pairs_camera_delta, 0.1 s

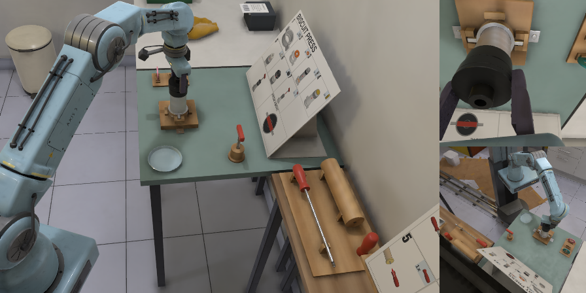R -138 -216 1198, -9 67 74, -42 -69 58, 59. Base. Camera 1690, 8 -67 -74

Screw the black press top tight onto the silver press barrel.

position x=+14 y=-2 z=+2 rotation rx=-2.3 ry=+19.0 rz=+19.8 grip=-9 | base forward=+0 left=+0 turn_left=+0.0
